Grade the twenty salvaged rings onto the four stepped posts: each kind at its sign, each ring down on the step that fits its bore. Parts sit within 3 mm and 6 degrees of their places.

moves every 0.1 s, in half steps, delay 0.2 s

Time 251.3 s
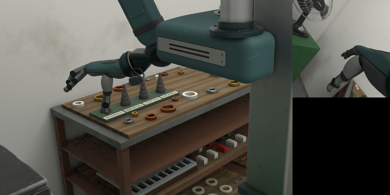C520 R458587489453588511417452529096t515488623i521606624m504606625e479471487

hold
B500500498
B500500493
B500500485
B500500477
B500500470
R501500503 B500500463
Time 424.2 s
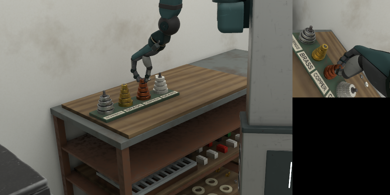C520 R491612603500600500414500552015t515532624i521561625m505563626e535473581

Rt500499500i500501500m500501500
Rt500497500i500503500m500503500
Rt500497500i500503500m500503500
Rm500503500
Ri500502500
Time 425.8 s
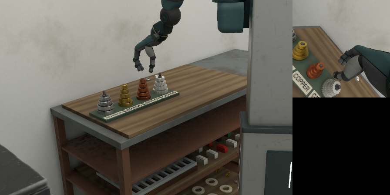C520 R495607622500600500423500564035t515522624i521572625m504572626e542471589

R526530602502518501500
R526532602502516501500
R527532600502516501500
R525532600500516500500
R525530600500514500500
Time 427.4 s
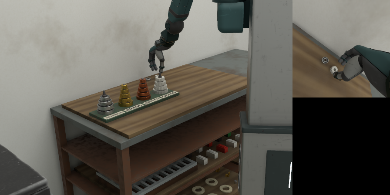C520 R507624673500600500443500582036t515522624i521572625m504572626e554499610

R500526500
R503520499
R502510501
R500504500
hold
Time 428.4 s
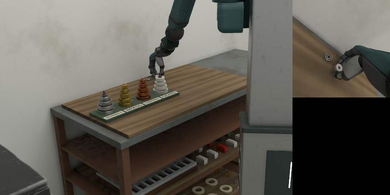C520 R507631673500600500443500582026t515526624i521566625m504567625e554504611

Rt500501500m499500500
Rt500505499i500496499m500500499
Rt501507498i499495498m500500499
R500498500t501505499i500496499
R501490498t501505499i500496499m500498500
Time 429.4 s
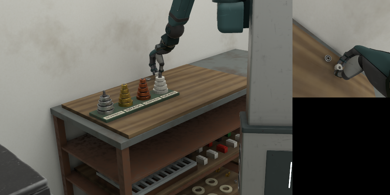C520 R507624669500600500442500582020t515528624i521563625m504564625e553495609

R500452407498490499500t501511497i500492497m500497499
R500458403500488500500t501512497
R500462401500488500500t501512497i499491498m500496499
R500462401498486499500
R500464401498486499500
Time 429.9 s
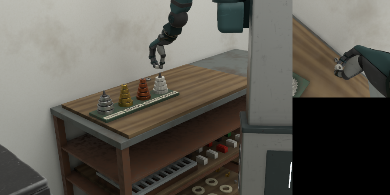C520 R508611647499600501435499576019t515529624i521562625m504564625e550475600

R500470403498486499500
R499484417498488499500
R497498435498490499500
R497512459498494499500
R498518480
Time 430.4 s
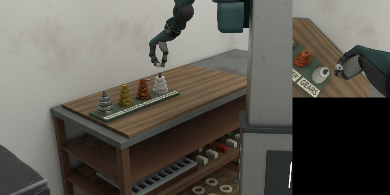C520 R508604623500600501427499568019t515528624i521562626m504563625e547466591

R499514491498498499500
hold
hold
hold
R500500500
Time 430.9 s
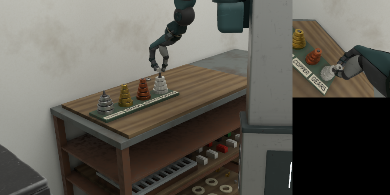C520 R508607619500600500425500566019t515528624i521562626m504563625e545467591

R500502500
R501506498
R501510498
R500510500
R500510500
R500512500
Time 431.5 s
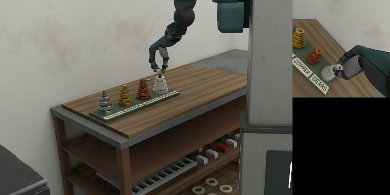C520 R508608618500600500425500566019t515528624i521562626m504563625e545469591

R500512500
R502510501
R502510501
R500508500
hold
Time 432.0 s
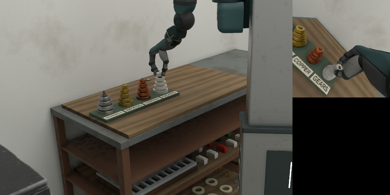C520 R508611618500600500425500566019t515529624i521562626m504563625e544472592

hold
Rt500509498i500493498
Rt500503499i500498499m500499499
Rt500499500i500501500m500501500
Rt500497500i500503500m500504500
Rt500496500i500504500m500505500
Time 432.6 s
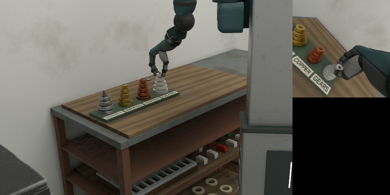C520 R508612618500600500425500566020t515527624i521562626m504563625e544472592

Rt500497500
Rt500499500i500505500
Rt500501500i500503500
Rt500497500i500506500m500504500
R500488500
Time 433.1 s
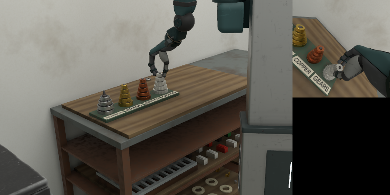C520 R508612618500600500425500566029t515524624i521568626m504569625e544472592

R502476501
R502472501
R501476498
R500484500
R500494500
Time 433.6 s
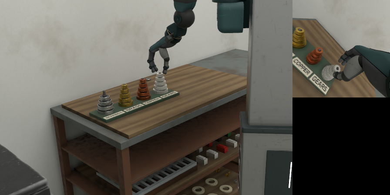C520 R508607618500600500425500566036t515521624i521573626m504572625e545467590

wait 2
Rt501499500i500501500
Rt500492502i499510502m501492496
Rt500480502i497521501m501475477
Rt500472499i495525499m502474462
Rt500475497i495523496m501481458
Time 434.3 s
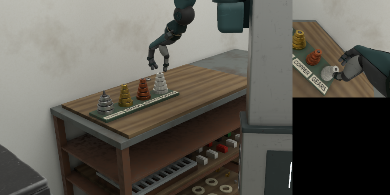C520 R508606618500600500425500566044t515513626i520583627m506562619e546467590

Ri498514497m500494474
Ri498506498m501498490
Rm500500495
Ri499500500
Rm500500497
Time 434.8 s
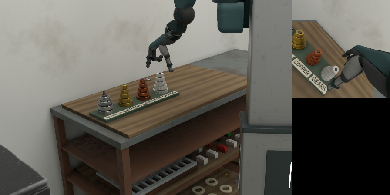C520 R508606618500600500425500566071t515488623i515605624m506543578e546467590

R499498502t500515501i500484500
R499494504t500516500i500488502
R499492510t500514498i500488500
R499494516500502500500t500510492i500489489
R495500528500504500500t501512485i500487485
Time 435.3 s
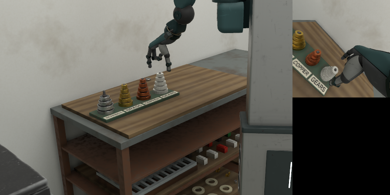C520 R508605619500600500425500567050t515503623i515593625m506543575e546466590

R491508537500506500500t501510485i501489484
R489512549500506500500t501511489i501491491
R488514559502506501500t500504495i500498496
R487516563502508501500t500505498i501496498m500500498
R489516564500508500500t500500499i500499500m500500499
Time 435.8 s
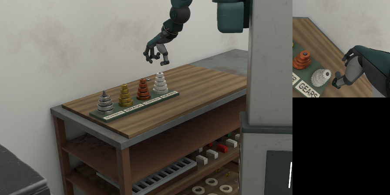C520 R505607631500600500429500570025t516519607i516575608m506543575e547470594

R488516566500508500500t500503500i500496500m500500498
R486516565502506501500t501505499i501494499m500500497
R488516566502506501500t501506499i501493498
R488514566500506500500t500498500i500499500m500500502
R488516566500506500500t500499501i499502501
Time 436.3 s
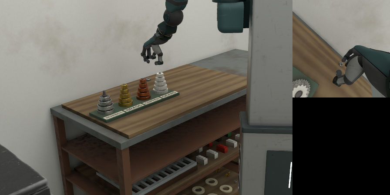C520 R501612648500600500433500575017t517524605i517569606m506543571e548479601

R488520566502506501500
R488524559502506501500
R491526552
R493528540502504501500
R496528524
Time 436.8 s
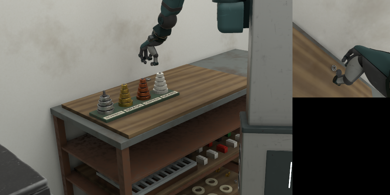C520 R497618664501600500437501578019t517523606i517571607m506543574e549492606

R498524512
R500518506
R501510504
hold
hold
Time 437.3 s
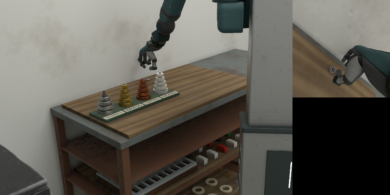C520 R497623668500600500438500579019t517523606i517571607m506543574e549499607

hold
R501514498
R501530498
R500538500
R500540500
R501536498
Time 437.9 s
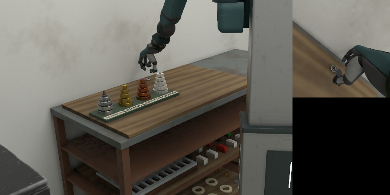C520 R497628668500600500438500579019t517523606i517571607m506543574e549504607

R501528498
R500518500
R500512500
hold
hold
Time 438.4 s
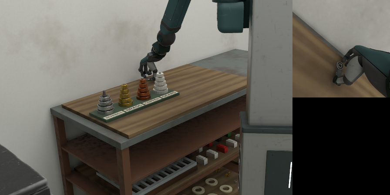C520 R497635668500600500438500579019t517523606i517571607m506543574e549511607

Rt501505500i501496501
hold
Ri501495500
Ri500495500
Rt500501500i500495500
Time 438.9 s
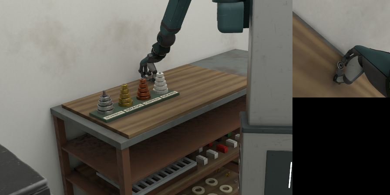C520 R496636668500600500438500579013t517527606i518567608m506543574e549511607

Rt500498500i500499500
Rt499501499i500498499m500500498
Rt500504498i501497498m500500497
Ri501496498m500500497
R500490500t501506498i501494498m500500497
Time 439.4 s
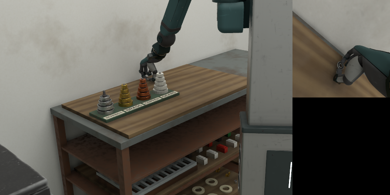C520 R496636668500600500438500579012t517527606i518564607m506543573e549511607

R499476496m500500497
R493460483500498500500m500500497
R485452463500494500500t500503499i501495499m500500497
R474452440500490500500t500502499i501496499m500500497
R467462419498486499500m500500497
